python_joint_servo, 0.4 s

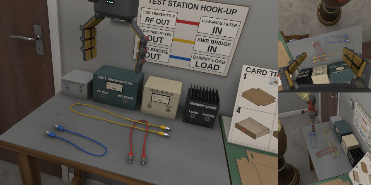R joints 19 1 24 107 0 47 -15, 476 -155 304, 0 0 -100, 7 100 0, 129. Torso joints 315. Camera 21 -377 495, 85 27 -46, 35 -93 11
arm.servo_j([0.338, 0.020, 0.426, 1.874, 0.000, 0.822, -0.266])
arm.gripper.move(0.129)
torso.move(0.315)

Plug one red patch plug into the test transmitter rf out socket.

arm.servo_j([0.376, 0.094, 0.472, 1.847, -0.001, 0.725, 0.242])
arm.gripper.move(0.075)
